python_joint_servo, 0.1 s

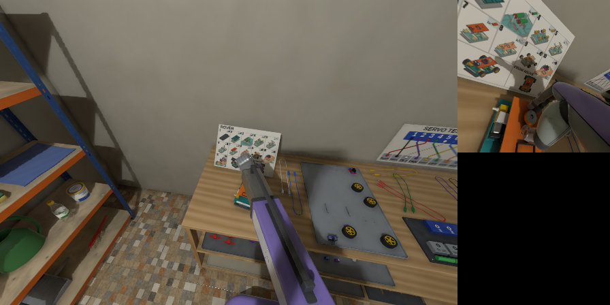R joints -19 83 145 -33 -63 63, 735 156 913, -1 0 -100, 83 -56 -1, 32, tips 16 24 122, 24 71 123, 6 72 124, -8 30 71, -17 30 62. Torso joints 691. Base. Camera 40 186 1680, 75 13 -65, 17 -99 0
arm.servo_j([-0.337, 1.449, 0.145, -0.569, -1.107, 1.097])
arm.gripper.move(0.032)
arm.move_thumb(0.016, 0.024, 0.122)
arm.move_index(0.024, 0.071, 0.123)
arm.move_middle(0.006, 0.072, 0.124)
arm.move_ring(-0.008, 0.030, 0.071)
arm.move_little(-0.017, 0.030, 0.062)
torso.move(0.691)
base.move(0.000, 0.000, 0.000)

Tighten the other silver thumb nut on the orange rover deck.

arm.servo_j([-0.261, 1.441, 0.116, -0.295, -0.850, 0.490])
arm.move_thumb(0.015, 0.024, 0.122)
arm.move_index(0.024, 0.070, 0.123)
arm.move_middle(0.006, 0.071, 0.124)
arm.move_ring(-0.009, 0.031, 0.074)
arm.move_little(-0.017, 0.032, 0.068)
